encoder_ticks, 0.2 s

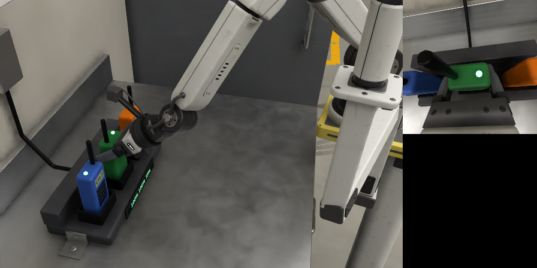R joints -45 39 108 -119 32 -36, 570 336 114, 81 15 -56, 18 -98 0, 54. Camera 111 872 674, 33 -72 -61, -91 -42 0
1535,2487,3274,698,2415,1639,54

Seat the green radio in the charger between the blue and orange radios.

1535,2489,3272,704,2411,1633,68
